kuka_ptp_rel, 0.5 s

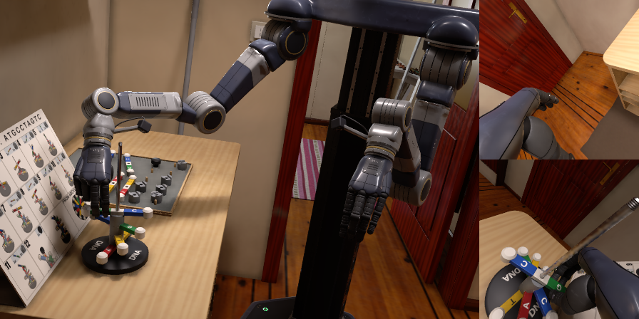R joints 36 51 -14 45 45 -76 -60, 614 -393 871, 0 6 -100, 86 52 3, 10, tips 15 34 124, 24 60 125, 5 59 125, -10 43 56, -22 42 51. L joints -9 18 -5 114 -7 -96 12, 472 125 951, 0 0 -100, -100 0 0, 96, tips 15 12 123, 21 -106 124, 4 -106 125, -13 -107 122, -28 -104 102. Torso joints 616. Base. Camera 1460 254 1417, -87 -35 -35, -41 90 12

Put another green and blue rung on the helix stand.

R: PTP_REL {A1 0.01, A2 -0.20, A3 0.02, A4 -0.15, A5 0.01, A6 0.25, A7 -0.25}
R: GRIP(11.4)
R: SET_thumb({thumb_x -2.2, thumb_y -25.0, thumb_z 9.2})
R: SET_index({index_x 2.5, index_y 13.1, index_z 3.8})
R: SET_middle({middle_x 0.4, middle_y 13.4, middle_z 5.7})
